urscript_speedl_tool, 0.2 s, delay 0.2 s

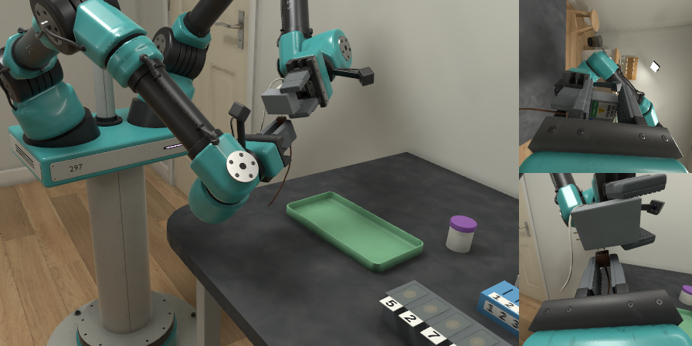R 55 291 855, 57 -33 75, 73 -22 -65, 17. L 74 223 831, -38 28 -88, -38 -92 -13, 39. Camera 478, 2 40 92, 100 -4 0

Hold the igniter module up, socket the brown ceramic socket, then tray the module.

speedl(in_tool([0.013, -0.003, 0.001, 0.00, 0.00, 0.00]), a=5) # right
rq_move(255) # right
speedl(in_tool([0.000, 0.000, 0.000, 0.00, 0.00, 0.00]), a=5) # left
rq_move(253) # left
